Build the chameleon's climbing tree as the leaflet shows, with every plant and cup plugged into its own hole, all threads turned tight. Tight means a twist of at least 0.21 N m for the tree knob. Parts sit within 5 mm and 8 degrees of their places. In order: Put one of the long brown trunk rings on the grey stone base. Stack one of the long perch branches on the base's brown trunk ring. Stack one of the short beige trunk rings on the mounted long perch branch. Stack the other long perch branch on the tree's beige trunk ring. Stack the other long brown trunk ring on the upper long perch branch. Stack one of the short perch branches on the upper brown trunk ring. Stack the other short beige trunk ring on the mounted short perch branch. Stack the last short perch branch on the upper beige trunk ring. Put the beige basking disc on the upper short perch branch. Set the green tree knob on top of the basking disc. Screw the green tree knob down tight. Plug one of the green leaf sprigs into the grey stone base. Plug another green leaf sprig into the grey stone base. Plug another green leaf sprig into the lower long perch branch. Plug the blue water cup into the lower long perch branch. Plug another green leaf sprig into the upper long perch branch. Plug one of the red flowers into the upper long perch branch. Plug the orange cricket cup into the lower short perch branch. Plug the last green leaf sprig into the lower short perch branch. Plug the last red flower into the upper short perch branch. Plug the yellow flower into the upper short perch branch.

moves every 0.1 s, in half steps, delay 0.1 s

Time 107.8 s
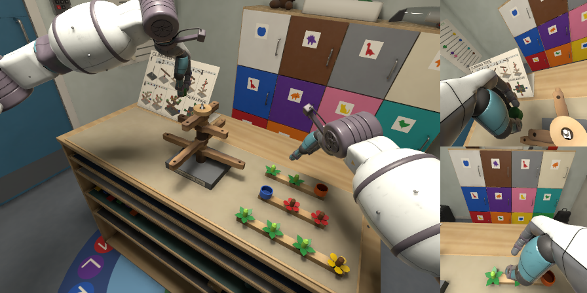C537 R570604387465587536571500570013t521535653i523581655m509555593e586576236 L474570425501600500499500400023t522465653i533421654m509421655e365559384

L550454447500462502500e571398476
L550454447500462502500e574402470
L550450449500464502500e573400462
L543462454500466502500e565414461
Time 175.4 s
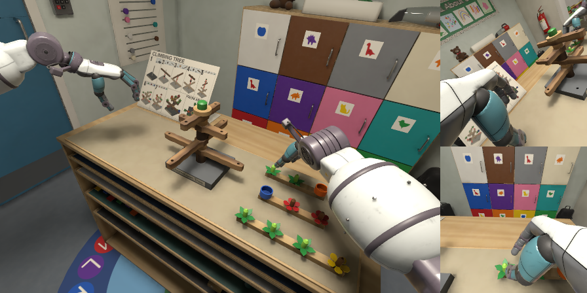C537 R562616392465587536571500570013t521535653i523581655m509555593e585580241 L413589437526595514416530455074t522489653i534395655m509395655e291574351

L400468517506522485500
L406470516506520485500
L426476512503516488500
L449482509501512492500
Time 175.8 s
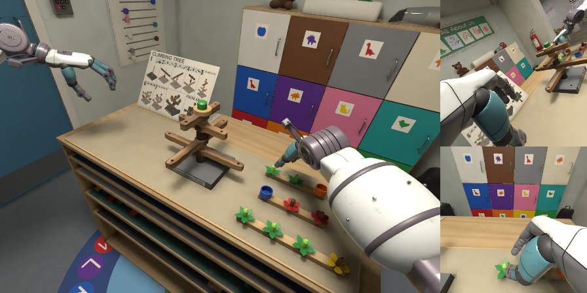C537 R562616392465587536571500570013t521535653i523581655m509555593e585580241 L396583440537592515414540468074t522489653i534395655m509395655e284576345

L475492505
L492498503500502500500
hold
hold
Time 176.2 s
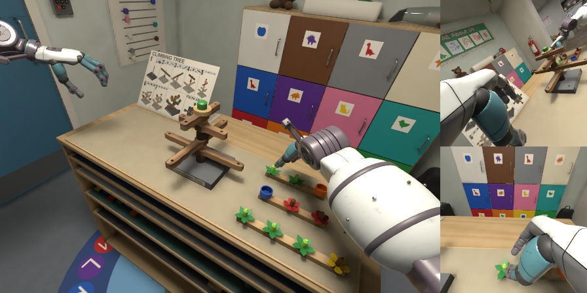C537 R562616392465587536571500570013t521535653i523581655m509555593e585580241 L391582441540591513414542471074t522489653i534395655m509395655e283576343

R493516505
R489534513
R486542517
R488536515t500502500i500498500
R489530511t500505500i500495500
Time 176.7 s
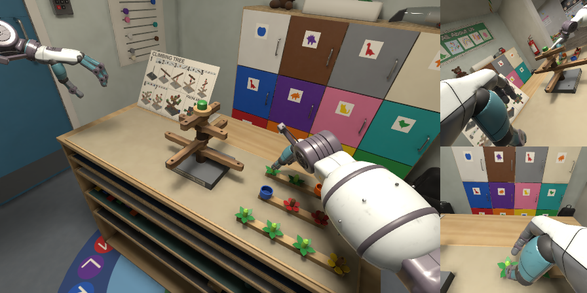C537 R560622395465587535571500570013t521535653i523581655m509555593e585582243 L391582441540591513414542471074t522489653i534395655m509395655e283576343

R489526509
R493516505t500504500i501495500
Rt500504500i501495500
Rt500504500i501495500
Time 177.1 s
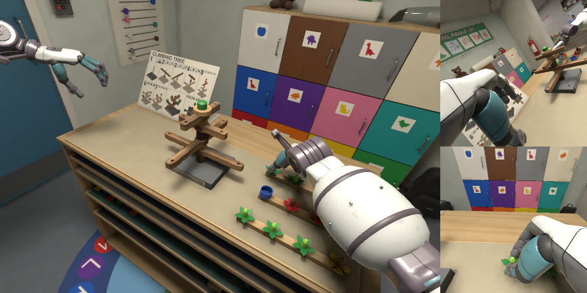C537 R558627397465587535571500570006t521539653i524577655m509555593e584584245 L391582441540591513414542471074t522489653i534395655m509395655e283576343

Rt500504500i501495500
Rt500499500i500499500
Rt500503499i500496499m500500499
Rt501507497i501493497m500499496
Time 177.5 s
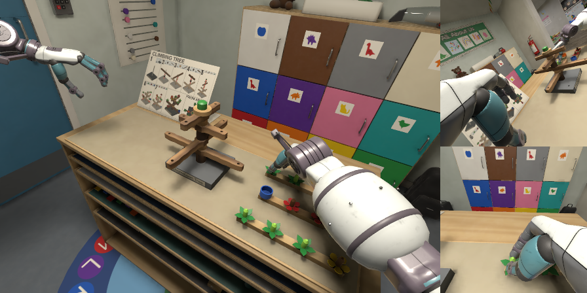C537 R558627396465587536571500570002t521541654i524573656m509555593e584584245 L391582441540591513414542471074t522489653i534395655m509395655e283576343

Rt501510497i501491497
Rm500500496
Rm500500496
Rm500500496
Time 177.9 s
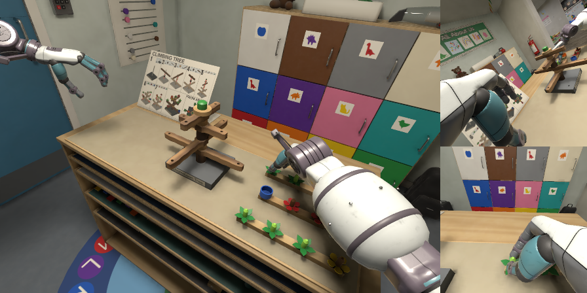C537 R558627397465587535571500570000t522543653i524572655m509554589e584584245 L391582441540591513414542471074t522489653i534395655m509395655e283576343

Rm500500496
R500498500m500500496
R500490500
R500482500m500500496
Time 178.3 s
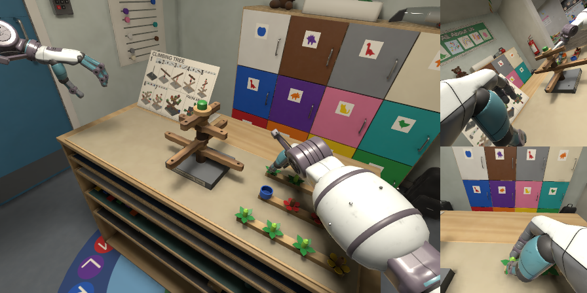C537 R558627397465587535571500570000t521543653i524571655m509554584e584584245 L391582441540591513414542471074t522489653i534395655m509395655e283576343

R500478500
R500476500e500484502
R500468500m500501498e500480504
R496458502500498500500e499480506
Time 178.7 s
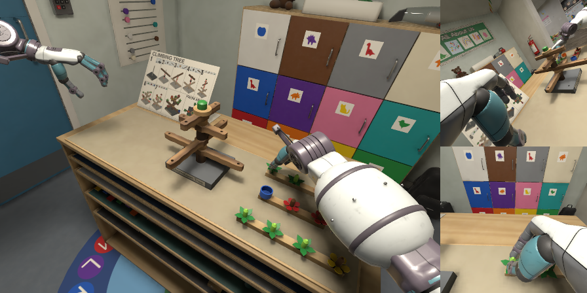C537 R558622397465587536571500570000t521543652i524571655m509554580e584581245 L391582441540591513414542471074t522489653i534395655m509395655e283576343

R477458510500488500500e499484510 Le500494496
R456464517500476500500
R441474524500466500500 L500498500
R435484527500462500500
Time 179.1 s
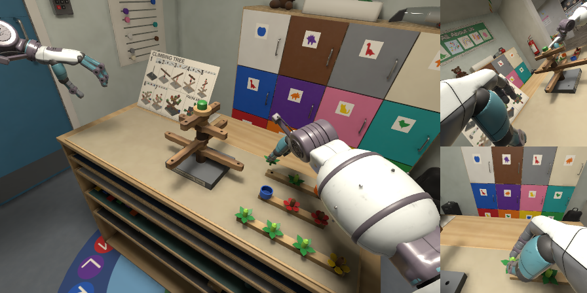C537 R553615398462587533565500576000t522543652i524571655m509555579e584579248 L391581441540591513414542471074t522489653i534395655m509395655e283575343

R431490529500462500500
R431490529500462502500
R431490527500462502500
R431490529500462502500e478502554
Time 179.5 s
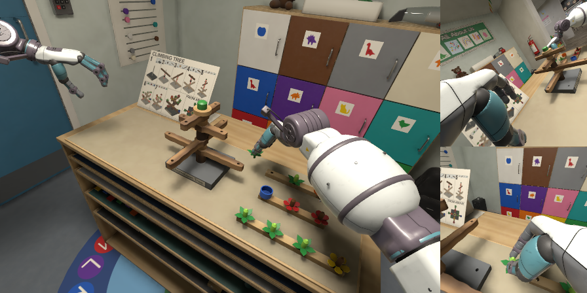C537 R537611404454587519539500592000t522543652i524571654m509555579e580580259 L391582441540591513414542471074t522489653i534395655m509395655e283575343

R429490528500462500500
R431490527500462500500
R433494525500464502500
R441494524502468502500
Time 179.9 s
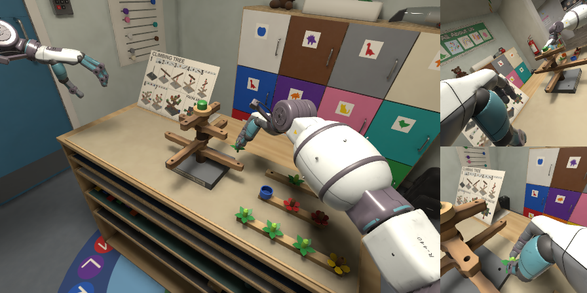C537 R524610408451587507516500599000t522543652i524571654m509555579e576580268 L391582441540591513414542471074t522489653i534395655m509395655e283574342

R458510518500478500500
R479522508500488500500
R494520501
R500510500
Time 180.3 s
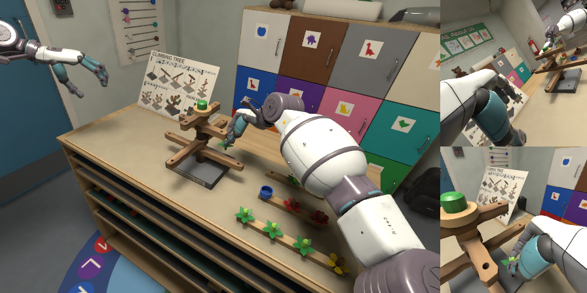C537 R515611412450587499499501600000t522543652i524571654m509555579e571584277 L391582441540591513414542471074t522489653i534395655m509395655e283574343

hold
hold
R504518500
R506536501
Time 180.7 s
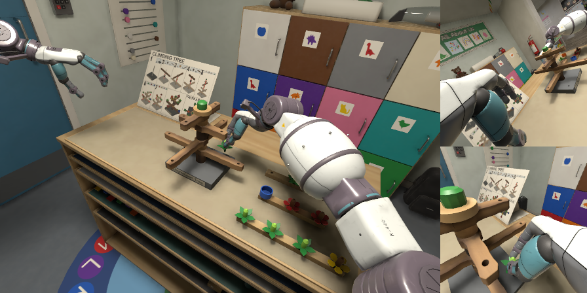C537 R515612412450587499499500600000t522543652i524571654m509555579e571584277 L391582441540591513414542471074t522489653i534395655m509395655e283574342

R506544501e502516496
R502538500e502512496
R500528500
R498518500
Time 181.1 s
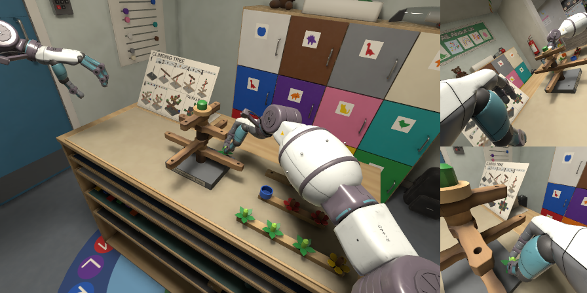C537 R516620412450587499499500600000t522544652i524571654m509555579e572588276 L391582441540591513414542471074t522489653i534395655m509395655e283575343

hold
R500504500
hold
hold
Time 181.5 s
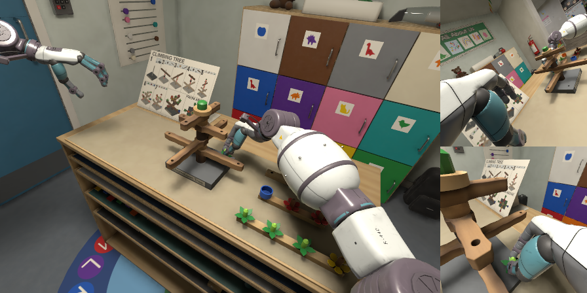C537 R515623412450587499499500600000t522544652i524571654m509555579e571589276 L391582441540591513414542471074t522489653i534395655m509395655e283575343

R500506500
R500510500t501506499i501494498
R500514500t500502500i500498500
R500510500t500499500i500501500
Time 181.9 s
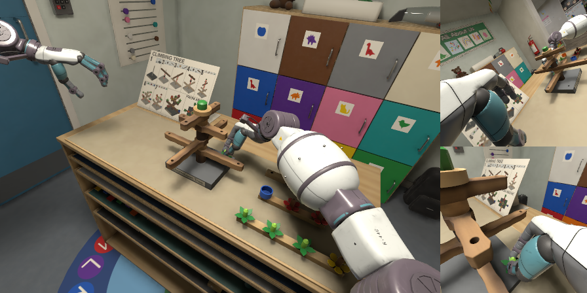C537 R516624412450587499499500600000t522543653i524571654m509555579e571590276 L391582441540591513414542471074t522489653i534395655m509395655e283575343

R500506500
Rt500499500i500501500
Rt500499500i500501500
R500502500t500497500i499503500
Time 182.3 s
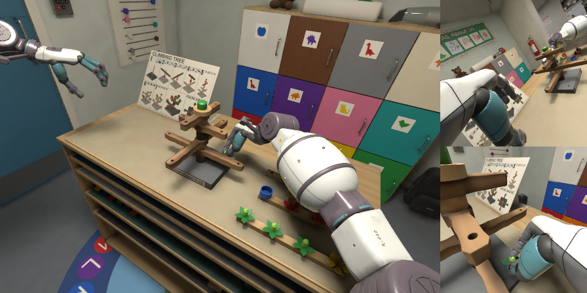C537 R516625412450587499499500600002t521542653i524573655m509555579e571590276 L391582441540591513414542471074t522489653i534395655m509395655e283575343

Rt500492500i499509500m500500502
Rt500491500i499508500m500497505
Rm500499509
Rt500499500m500500505
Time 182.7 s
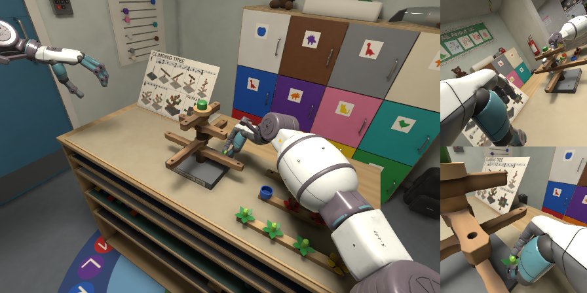C537 R516625412450587499499500600012t521534653i523580655m509554582e571590276 L391582441540591513414542471074t522489653i534395655m509395655e283575343

Rm500500503
R508486501m500500503
R518466500m500500503
R531448493500498496500m500500503
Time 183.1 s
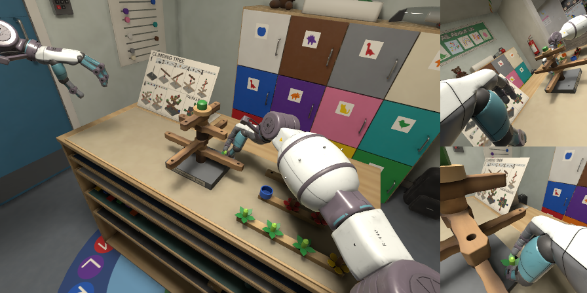C537 R517623412450587499499500600013t521534653i523581655m509553588e571590276 L391582441540591513414542471074t522489653i534395655m509395655e283575343

R538440482501498492500m500500503
R540446462500496482500m500500503
R537462438501494472500e527450451
R532474423502492464500m500501502
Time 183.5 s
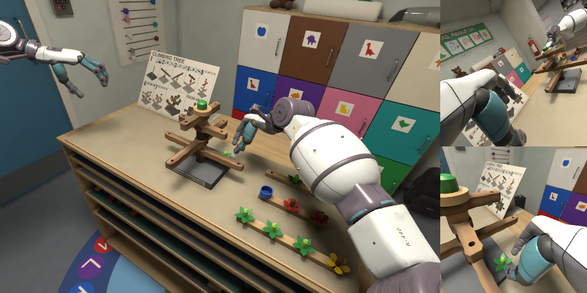C537 R525613406458591499497500600013t521534653i523581655m509554592e574584272 L391582441540591513414542471074t522489653i534395655m509395655e283575343

R529480419502492462500
R523486418502492462500
R517490417502492462500
R509496418502490462500
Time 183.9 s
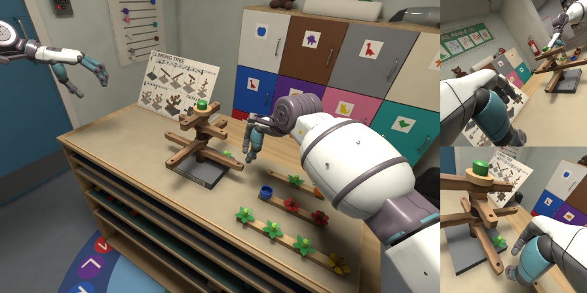C537 R531609389484599500491499600013t521534653i523581655m509554593e580575259 L391582441540591513414542471074t522489653i534395655m509395655e283575343

R499498419502490464500
R487506418502492464500e514478447
R479510419504492462500e511478451
R469516418504492462500e509480459
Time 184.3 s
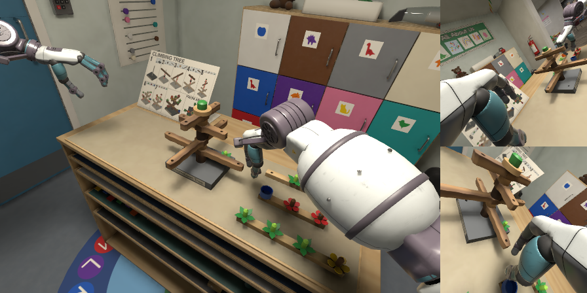C537 R532610372511599503485499599013t521534653i523581655m509554593e584570246 L391582441540591513414542471074t522489653i534395655m509395655e283575343

R461520417504492462500
R457522419504492464500
R456522423506492466500
R465520436505494472500
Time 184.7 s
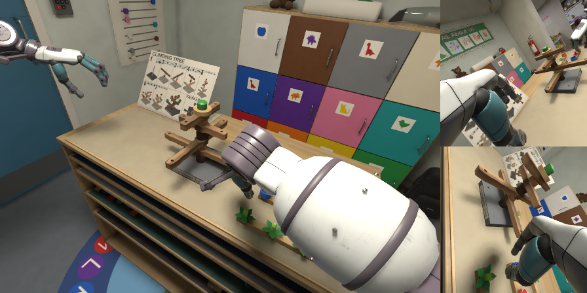C537 R525614356537593509479499598013t521534653i523581655m509554593e585568239 L391582441540591513414542471074t522489653i534395655m509395655e283575343

R473516453502496478500
R485510474501498488500
R493504489
R500500498498500498500
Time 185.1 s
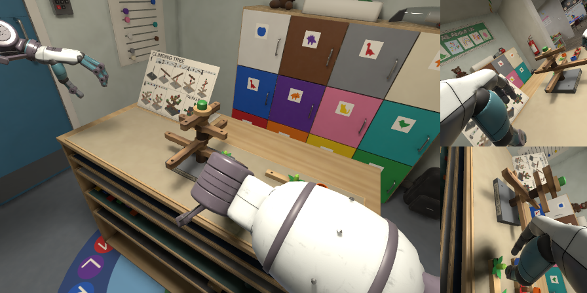C537 R520616347548587513477499597013t521534653i523581655m509554593e586568237 L391582441540591513414542471074t522489653i534395655m509395655e283575343

hold
hold
R504512502
R514530503
